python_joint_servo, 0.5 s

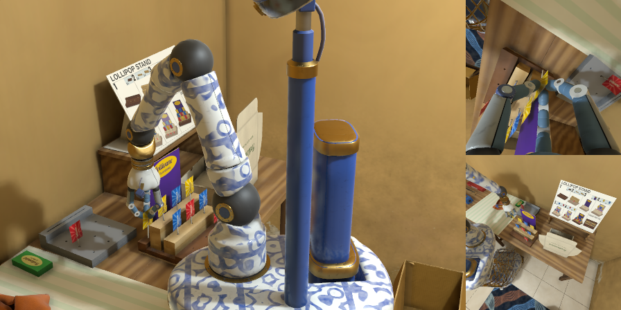R joints 33 13 -14 130 5 35 -19, 316 -253 172, 1 -4 -100, 85 -52 3, 9, tips 0 -14 146, 11 6 145, -9 6 145. Torso joints 559. Base. Camera 152 1219 1038, -5 -90 -43, -100 6 0
arm.servo_j([0.584, 0.226, -0.245, 2.261, 0.086, 0.616, -0.337])
arm.gripper.move(0.009)
arm.move_thumb(0.000, -0.014, 0.146)
arm.move_index(0.011, 0.006, 0.145)
arm.move_middle(-0.009, 0.006, 0.145)
torso.move(0.559)
base.move(0.000, 0.000, 0.000)

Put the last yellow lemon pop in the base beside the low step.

arm.servo_j([0.865, 0.156, -0.325, 2.442, 0.174, 0.506, -0.809])
arm.gripper.move(0.000)
arm.move_thumb(0.000, -0.004, 0.141)
arm.move_index(0.007, -0.003, 0.141)
arm.move_middle(-0.009, 0.001, 0.144)
